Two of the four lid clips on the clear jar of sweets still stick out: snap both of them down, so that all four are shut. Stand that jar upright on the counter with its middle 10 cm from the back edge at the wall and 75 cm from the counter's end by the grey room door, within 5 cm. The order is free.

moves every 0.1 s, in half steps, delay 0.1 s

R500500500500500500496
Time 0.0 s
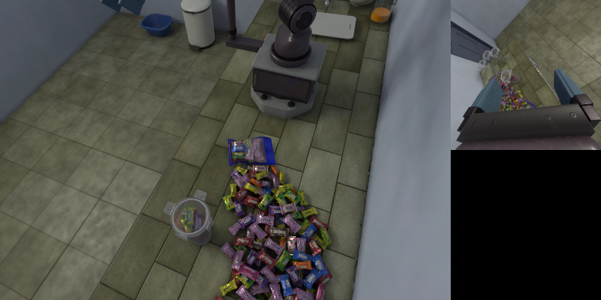C557 R441566379455559433436531571094e536529427

R503506492503494502500
R510516480508484506490
R520532458517470514500
R530548435524454521489
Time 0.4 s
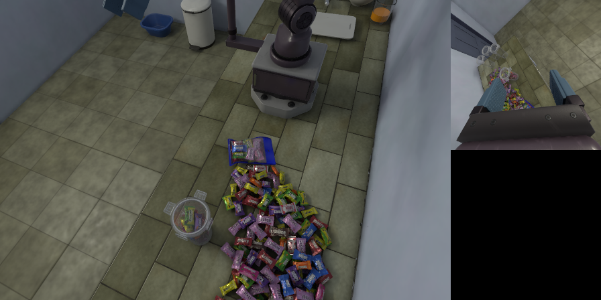C557 R443568376458561433429525566080e536529426

R539558421527444527500
R541566415529438528489
R541570415528434529500
R541574415523432528489
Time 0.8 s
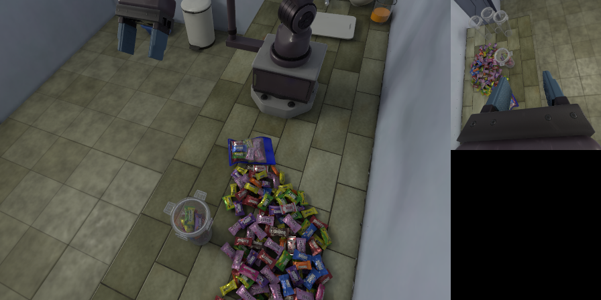C557 R451582359475569432405497531058e530530423

R542576416518432529500
R542578416513432528491
R541580418512432527500
R540584420509430527496
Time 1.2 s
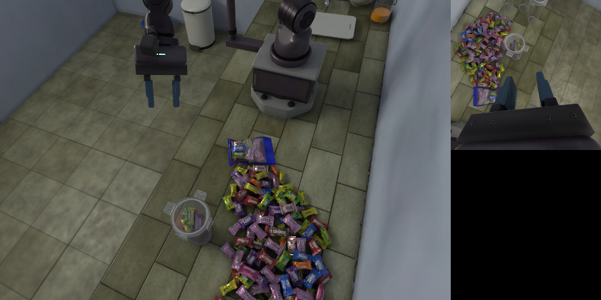C557 R460599340495575434406475478038e520533414

R540584420505430526500
R539586421502432524500
R536586424498436522500
R534582430495438519500
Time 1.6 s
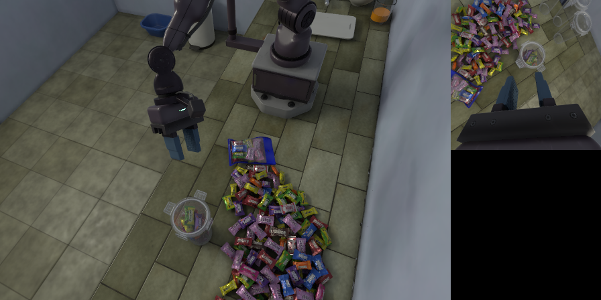C557 R469618322515578439436460434034e507542402

R527566445496450515500
R520546462497466510500
R509524479498482506500
R502510491
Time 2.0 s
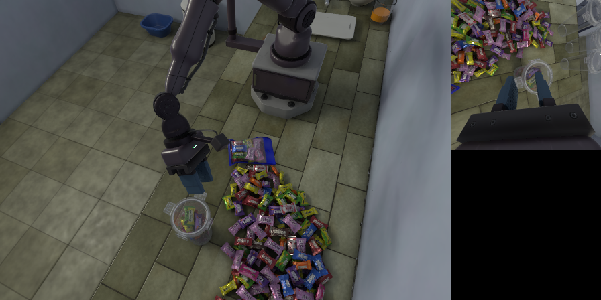C557 R475631311527579444466454418034e498553392

R501502498499498502500
R500500500
hold
hold
R500502500
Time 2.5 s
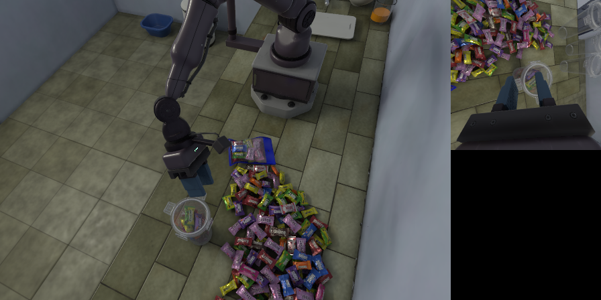C557 R475632311527578444468453418034e497555391

R501512498500502500500
R501524496500504500500
R501536493
R502542491500502500500
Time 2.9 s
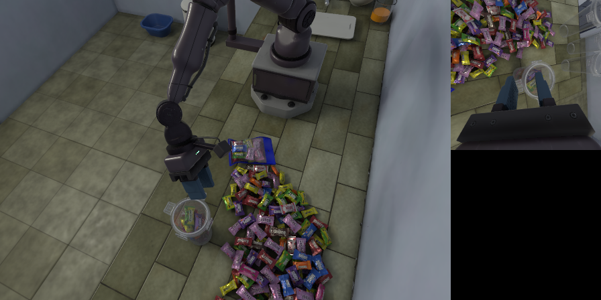C557 R475636310526578444466453419034e497556390

R501538493500502500500e483522492
R498528493e485520496
R495518496
R498512496500500500494
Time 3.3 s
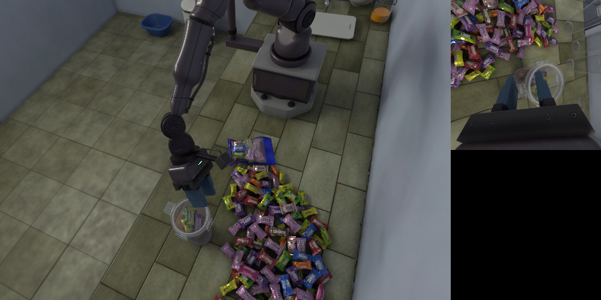C557 R475643308525578443465453419034e494561388

R498508496
R498506496500500500493
R499504494
R499506494
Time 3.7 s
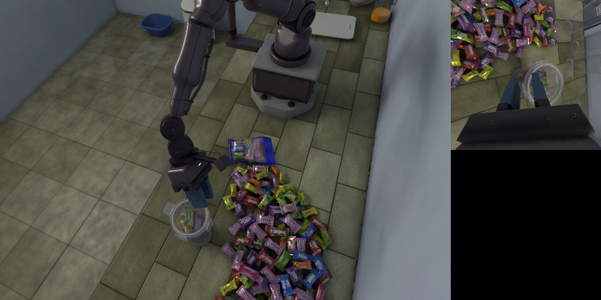C557 R474643307525578443465452419024e493562388

hold
hold
R500506500
hold
R500504500501500498503
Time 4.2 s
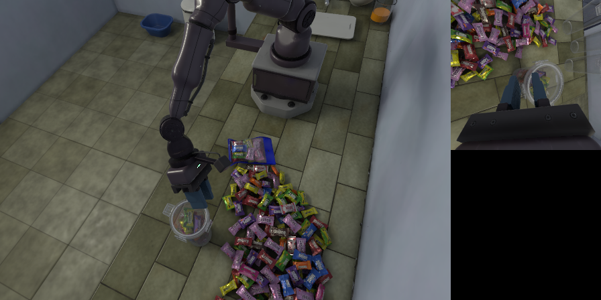C557 R474643307525578443465452419024e493562388

R502498501
R502490504502504497507
R496476505505514491500
R488468503506528482500
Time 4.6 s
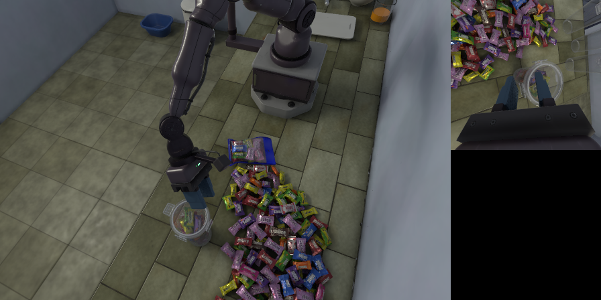C557 R474642308525579444462454420034e494561388

R477468497508546471500
R466472491510558462500
R463476489510564457500
R463480489513566454500
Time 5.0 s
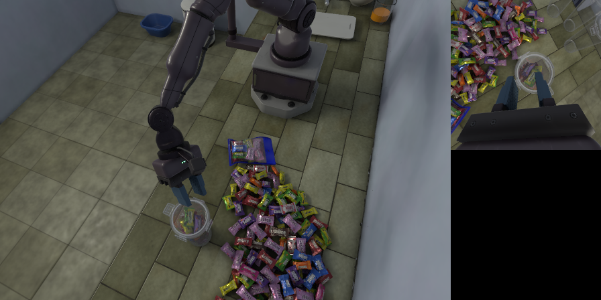C557 R468635306522577440427473438034e496559388

R463484489511566453500
R465490486510566452500
R466496489508566451500
R467500490508566451500
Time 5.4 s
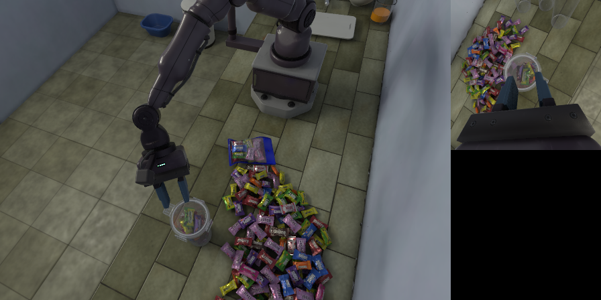C557 R460632304519574436402509482034e496561385

R467502490509564453500
R472502491506558457500
R481500492505542468500
R487500495503526480500
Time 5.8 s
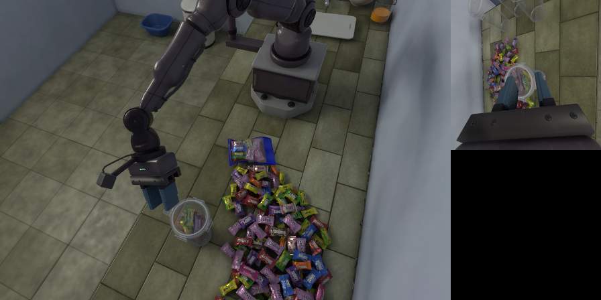C557 R454632302514572432413542527034e496565382

R494500498500514490500
R497500500500506497500
hold
hold
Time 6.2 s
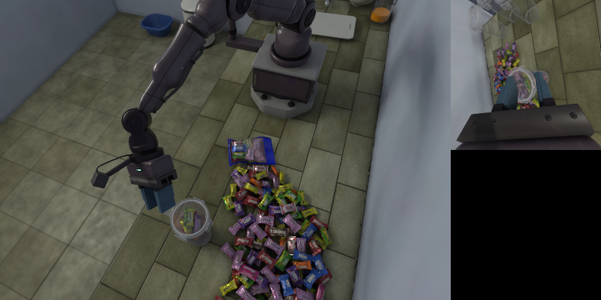C557 R453632301513572432419547535034e496565381

R500510497
R501524496
R504536495
R504540495
R504534495
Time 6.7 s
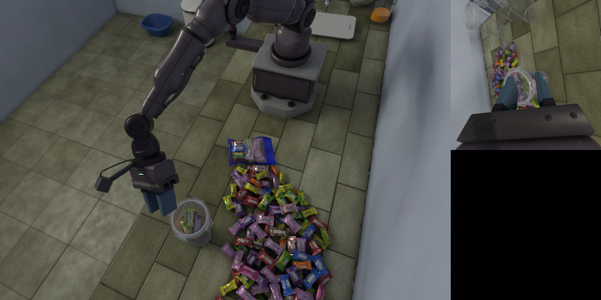C557 R453637301513572432419547535034e495568380

R505528497
R504518498
R504514498501500498494
R507508498
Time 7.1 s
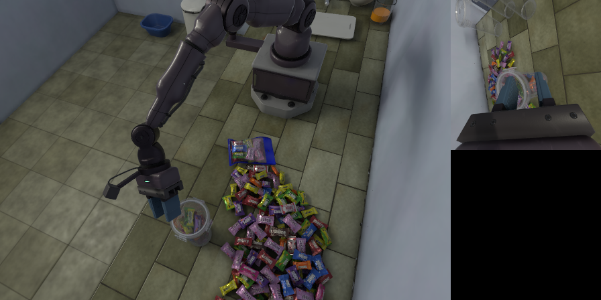C557 R454643300512572432419547535034e494571379

R510506497500500500491
R507506498
R507508498
hold
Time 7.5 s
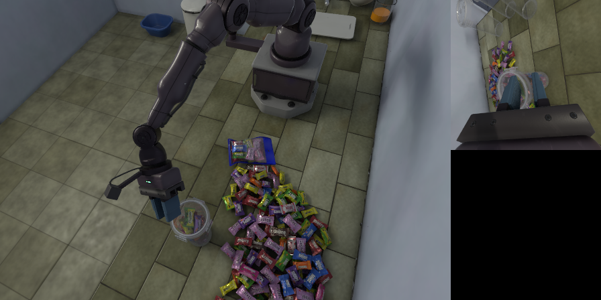C557 R455643299513572431419547535023e494570379

hold
R506508499
hold
R504506498503500500504
R502500501
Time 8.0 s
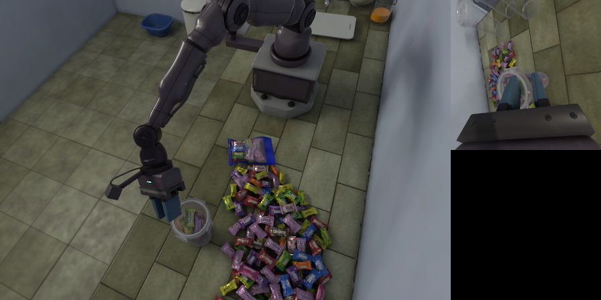C557 R455642299512572432419547535024e494570379

R499492504499496502517
R499480514494486511500
R500472526490472520522
R509480537484456530500
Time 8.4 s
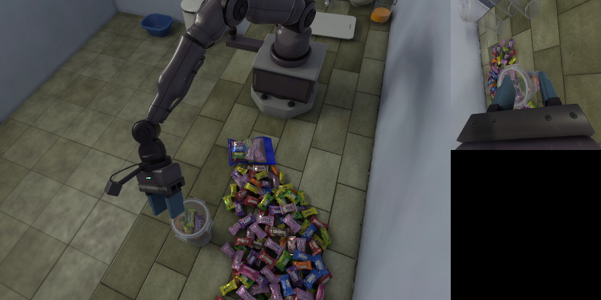C557 R455640301514571431414543527055e494569381

R517494546478446541521
R521506547476442544500
R520514543475444542508
R514516531480458532500
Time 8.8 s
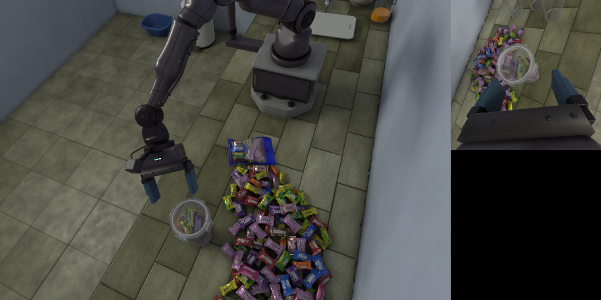C557 R459639311522565427402516485094e490563390

R510512520488474521500
R505506509494486511500
R502502504498494503500
R500502500
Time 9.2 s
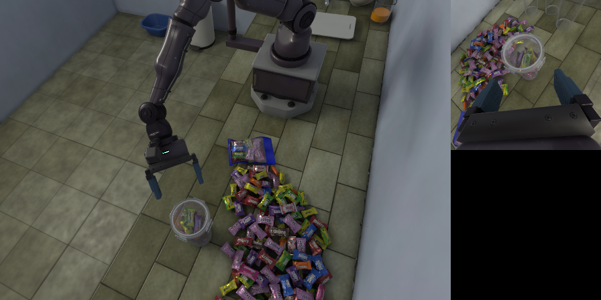C557 R460641315526561426406500467094e486564395

hold
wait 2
R501510496496500499500
R503524490491500498500
R506544482484500495500
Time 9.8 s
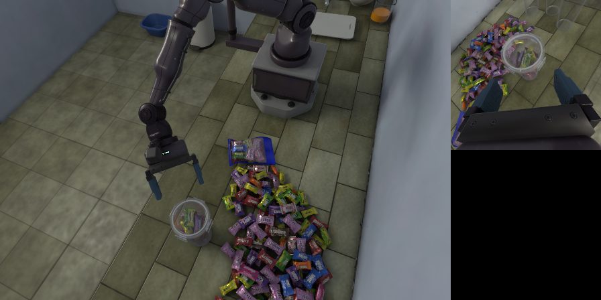C557 R460642315527560425406500467094e485565395

R510560475479500491500
R512566469476500492500
R513560464478500493500
R515546461482500494500
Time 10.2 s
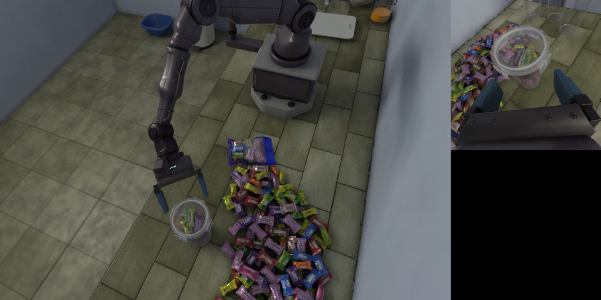C557 R462654309530547417406500466094e478579395

R516532460488500496500
R514518463494502498500
R511508470496502499500
R507502478
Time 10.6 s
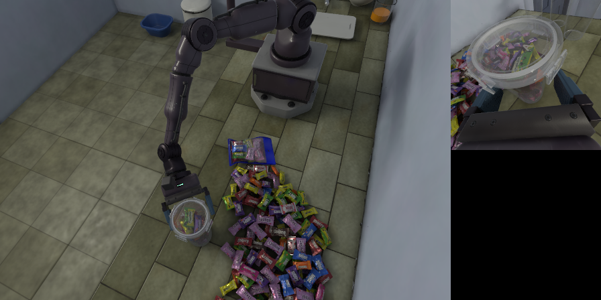C557 R466662301531538413406500467094e477592391

R504500485500500500500
hold
R501500498
R500500500500500500469
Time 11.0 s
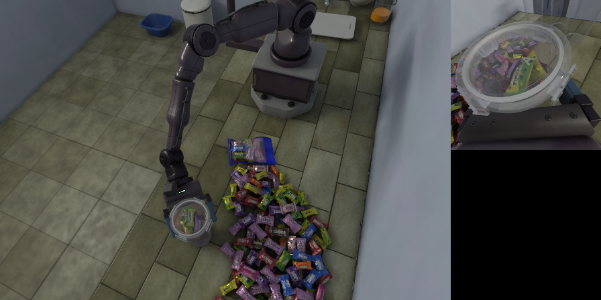C557 R467662297531537412406500467094e477593389

hold
hold
hold
R500498500
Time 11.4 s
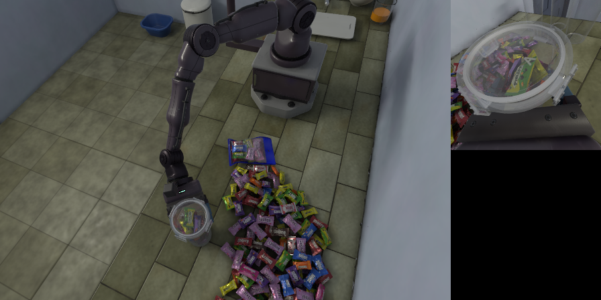C557 R467662297531537412406500467075e477593389

R500484500
R502464501
R504440501
R508426503500498500500
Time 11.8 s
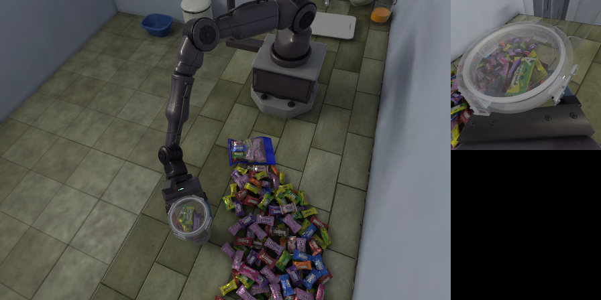C557 R467657297531537412406500467075e478590390

R511436506500496500500
R513454505500496500500
R510476503
hold
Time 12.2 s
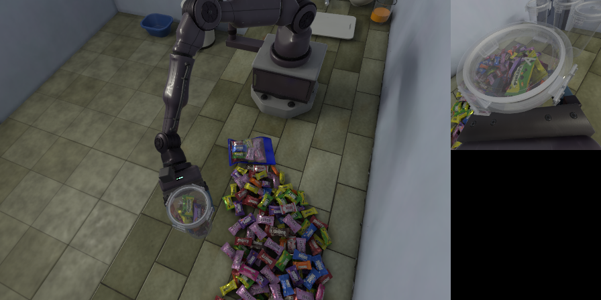C557 R469644298532538413406500465075e480579392

hold
R500498500
R503498502500498500500
R517500508500496500500
R536500516500492500500
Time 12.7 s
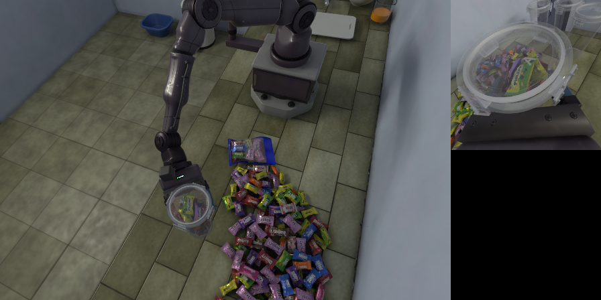C557 R470644299533538413407500464075e480578392

R565498528500484500500
R592498541500478500500
R607500548500474500500
R613500550500472500500
